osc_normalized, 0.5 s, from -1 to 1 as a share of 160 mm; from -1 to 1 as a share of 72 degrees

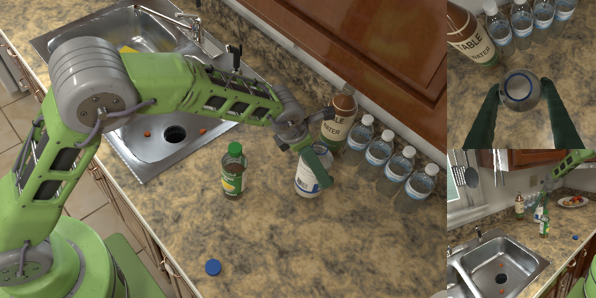R 756 -187 134, 41 -11 -90, -27 -96 0, 88. Camera 196 -503 1050, 36 45 -82, 78 -63 0

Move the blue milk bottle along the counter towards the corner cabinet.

[-0.613, -0.112, -0.004, -0.001, -0.004, -0.059, -0.13]
